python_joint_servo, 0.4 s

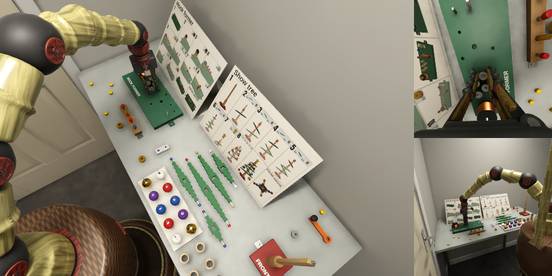R joints -32 44 23 64 0 49 -38, 641 387 46, 0 0 -100, -94 34 0, 21. Torso joints 244. Base. Camera 350 -272 877, 32 33 -89, 73 -69 1
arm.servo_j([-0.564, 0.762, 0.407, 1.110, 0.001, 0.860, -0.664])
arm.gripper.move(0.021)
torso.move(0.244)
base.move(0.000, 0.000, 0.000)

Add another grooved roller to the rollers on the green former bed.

arm.servo_j([-0.563, 0.767, 0.409, 1.109, 0.001, 0.854, -0.665])
arm.gripper.move(0.000)
